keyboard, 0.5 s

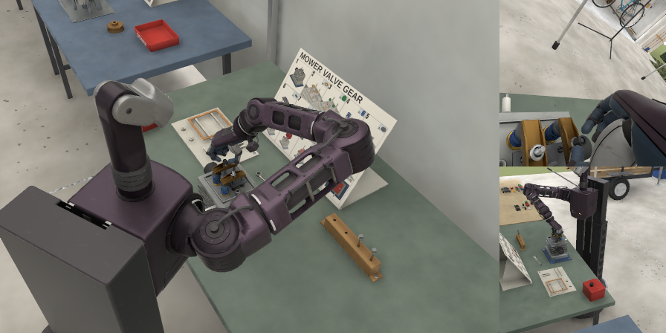R -56 891 919, 1 100 0, -97 1 24, 9, tips 15 24 90, 15 55 92, 5 36 62, -8 34 55, -18 33 50. Base. Camera 1080, 1 70 71, 100 -1 0

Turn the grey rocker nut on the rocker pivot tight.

> a1 q17 j1
